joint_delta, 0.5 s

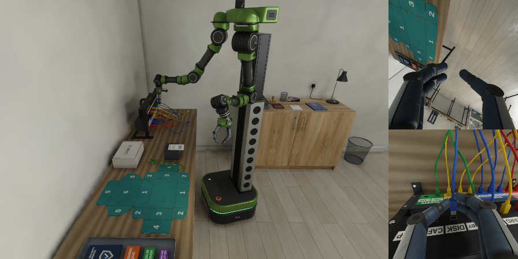R joints 29 27 61 -30 -75 -104, 563 -529 981, 9 13 -99, 17 98 14, 6, tips 0 -12 144, 12 10 147, -12 12 147. L joints 33 -23 128 -28 -111 -35, 281 427 1050, 33 34 -88, -94 6 -33, 22, tips 0 20 146, 12 -19 147, -12 -19 147. Torso joints 836. Base. Camera 691 1462 1706, -21 -86 -46, -97 24 -1

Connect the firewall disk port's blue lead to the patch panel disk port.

R498523464502512508494t500514493i500488494m500486494 L500500500500500500499t500500500i500500500m500500500 B500500500
